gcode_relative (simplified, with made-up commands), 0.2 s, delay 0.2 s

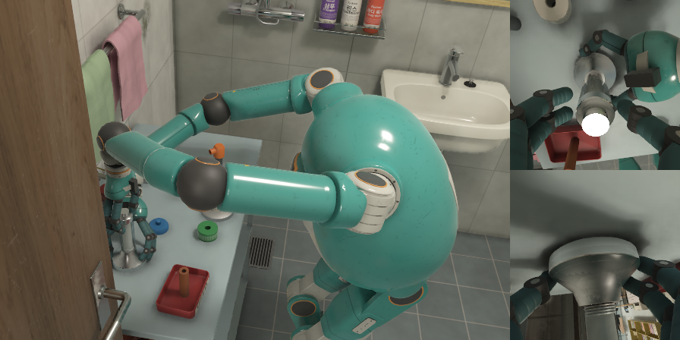R 585 66 781, -2 71 -70, -99 6 8, 73, tips 0 -48 145, 12 48 146, -12 36 146. L 583 65 905, 0 -1 -100, -41 -91 1, 46, tips 0 32 145, 12 -31 146, -12 -31 147. Base. Camera 361 991 1766, -7 -79 -60, -100 4 6

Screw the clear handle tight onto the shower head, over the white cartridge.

T1 G91 G1 X0.0 Y0.0 Z0.0 A0.0 B0.0 C0.0 S58.1
T2 G91 G1 X0.3 Y-0.1 Z-0.1 A0.0 B0.3 C23.5 S45.4
